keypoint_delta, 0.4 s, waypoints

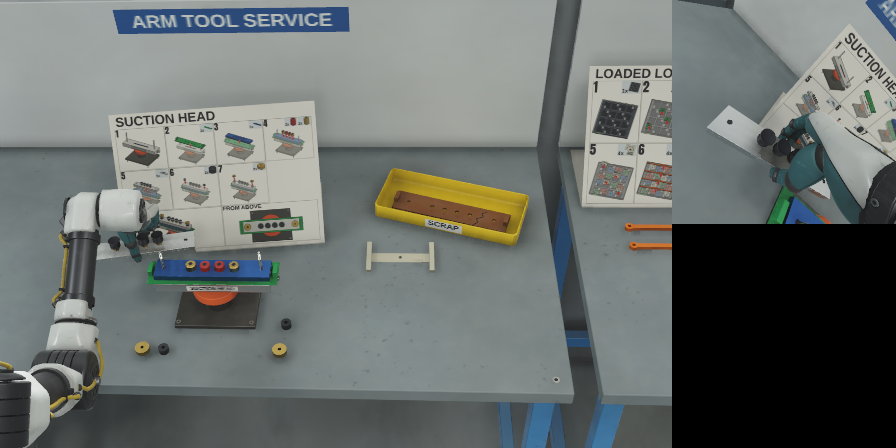R -456 1273 1243, 0 100 0, -14 0 99, 38, tips 15 21 124, 24 73 125, 7 73 125, -10 42 56, -21 40 52. Base. Camera 1379, -3 70 71, 100 5 0

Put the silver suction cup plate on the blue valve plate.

R580440490493500514507500486t504540485i497478494m498479492r500502499l500501499 B500501500
